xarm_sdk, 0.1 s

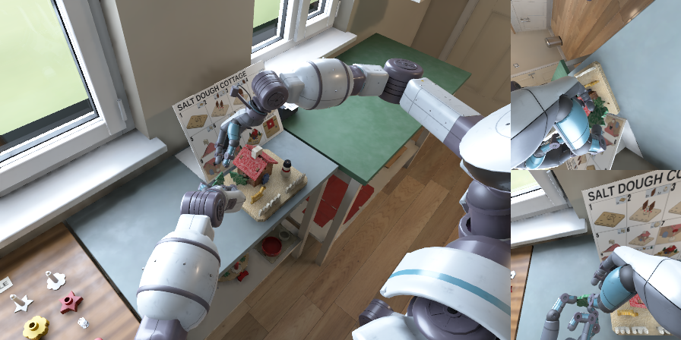R 730 83 194, -31 67 -68, 80 -21 -57, 21, tips 22 37 153, 30 78 155, 6 78 154. L 700 137 132, 84 -34 -43, 52 73 44, 21, tips 24 -29 133, 26 -87 136, 9 -54 83. Base. Camera 226 533 926, 42 -50 -75, -72 -69 6
right.set_servo_cartesian([730.2, 83.0, 193.7, -140.2, -27.7, 53.9])
right.set_gripper_position(150)
right.move_thumb(21.7, 37.1, 153.5)
right.move_index(29.6, 78.5, 154.6)
right.move_middle(5.5, 78.4, 154.2)
left.set_servo_cartesian([699.9, 136.7, 132.3, 134.5, 52.2, 105.6])
left.set_gripper_position(152)
left.move_thumb(24.2, -28.9, 133.4)
left.move_index(25.5, -86.6, 135.6)
left.move_middle(8.8, -54.5, 82.7)
base.move(0.0, 0.0, 0.0)

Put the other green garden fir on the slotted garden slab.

right.set_servo_cartesian([730.0, 83.8, 193.0, -139.7, -27.6, 53.9])
right.set_gripper_position(152)
right.move_thumb(21.7, 36.8, 153.3)
right.move_index(29.7, 78.9, 154.5)
right.move_middle(5.5, 78.3, 154.4)
left.set_servo_cartesian([703.0, 136.2, 136.3, 130.8, 52.2, 100.7])
left.set_gripper_position(45)
left.move_thumb(24.2, -31.4, 132.4)
left.move_index(26.1, -82.6, 134.5)
left.move_middle(8.8, -55.0, 82.4)
base.move(0.0, -0.2, 0.0)
